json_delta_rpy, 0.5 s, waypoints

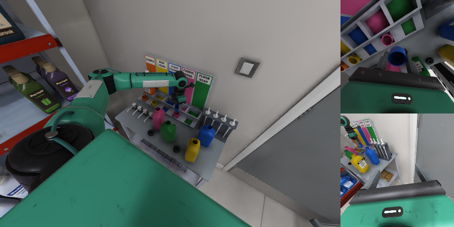R 367 -383 253, 79 54 -30, 56 -83 0, 100. L 607 296 164, 0 -1 -100, -65 -76 0, 49. Base. Camera 118 42 738, 54 35 -76, 55 -84 0

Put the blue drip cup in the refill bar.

{"right": {"position": {"x": 0.0, "y": 0.2, "z": 0.2}}, "left": {"position": {"x": 35.6, "y": 130.9, "z": -46.7}, "rotation": {"roll": 0.2, "pitch": -0.3, "yaw": 6.1}, "grip": 0.42}, "base": {"forward": 0.1, "left": -0.1, "turn_left": 0.0}}
